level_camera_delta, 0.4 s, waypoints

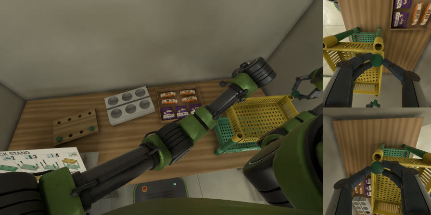R 643 562 412, -3 99 14, 23 14 -96, 21, tips 0 -21 145, 12 18 146, -12 18 146. L 337 563 387, 18 98 -3, -3 4 100, 20, tips 0 20 145, 12 -18 147, -12 -17 147. Base. Camera 931, 0 86 51, 100 0 0

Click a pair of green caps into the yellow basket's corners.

R500500500500500500485t500510497i500493498m500492498 L498499500500500500486t500484494i500514495m500515495 B500500500
